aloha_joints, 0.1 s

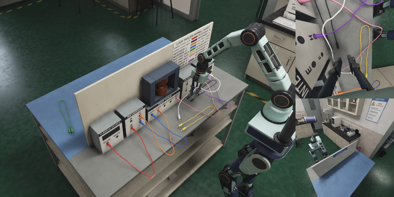R joints -8 38 -5 105 22 38 -106, 516 82 923, 0 18 -98, -100 -4 -1, 24. Torso joints 421. Base. Camera -155 1162 2096, 51 -49 -70, -69 -72 0
[-0.142, 0.669, -0.096, 1.832, 0.388, 0.666, -1.856, 0.18, 0.421, 0.000, 0.000, 0.000]

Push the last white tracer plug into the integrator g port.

[-0.198, 0.691, -0.054, 1.791, 0.309, 0.690, -1.919, 0.18, 0.421, 0.000, 0.000, 0.000]
